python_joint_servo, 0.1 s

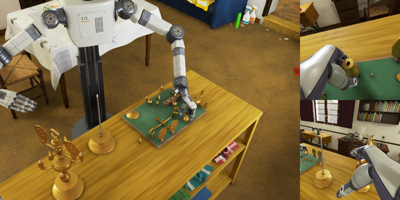R joints 32 63 -13 69 129 -77 -40, 550 -425 1178, 2 69 -72, 79 44 44, 96, tips 15 -12 123, 21 106 124, 4 106 125, -13 107 122, -28 104 102. L joints 45 57 -78 73 27 -27 99, 614 423 855, 23 -30 -93, -80 -60 0, 24, tips 15 -19 124, 15 -73 125, 6 -44 71, -10 -40 63, -21 -39 57. Torso joints 843. Base. Camera 1721 -324 2156, -68 31 -66, 38 93 4
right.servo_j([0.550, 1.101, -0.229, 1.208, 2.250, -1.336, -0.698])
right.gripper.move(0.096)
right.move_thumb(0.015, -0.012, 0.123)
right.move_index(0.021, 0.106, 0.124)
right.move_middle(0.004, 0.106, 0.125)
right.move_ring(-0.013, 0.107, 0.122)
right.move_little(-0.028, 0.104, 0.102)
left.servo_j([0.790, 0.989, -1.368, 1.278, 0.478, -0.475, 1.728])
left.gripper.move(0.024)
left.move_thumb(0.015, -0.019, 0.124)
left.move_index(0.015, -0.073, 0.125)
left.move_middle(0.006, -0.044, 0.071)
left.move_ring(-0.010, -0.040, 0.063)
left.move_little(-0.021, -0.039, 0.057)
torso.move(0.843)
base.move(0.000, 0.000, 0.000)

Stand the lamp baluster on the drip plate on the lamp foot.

right.servo_j([0.545, 1.104, -0.226, 1.211, 2.253, -1.336, -0.699])
left.servo_j([0.812, 1.026, -1.365, 1.340, 0.505, -0.511, 1.711])
left.gripper.move(0.009)
left.move_thumb(0.016, -0.037, 0.121)
left.move_index(0.017, -0.055, 0.121)
left.move_middle(0.006, -0.044, 0.068)
left.move_ring(-0.010, -0.041, 0.060)
left.move_little(-0.020, -0.040, 0.054)
